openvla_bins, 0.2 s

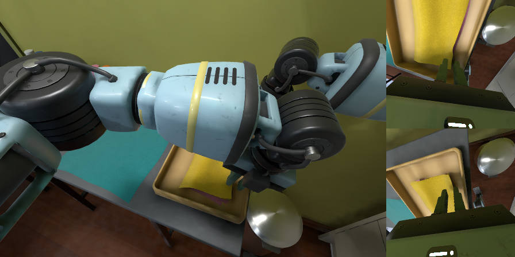R 154 -6 495, -21 59 78, 92 39 -5, 15. L 95 119 385, -22 59 78, 91 40 -5, 15. Base. Head -3 49. Camera 416, 0 -66 -75

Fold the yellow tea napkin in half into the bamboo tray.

126 116 115 125 133 123 43 127 117 115 124 134 123 42 128 128 128 128 128
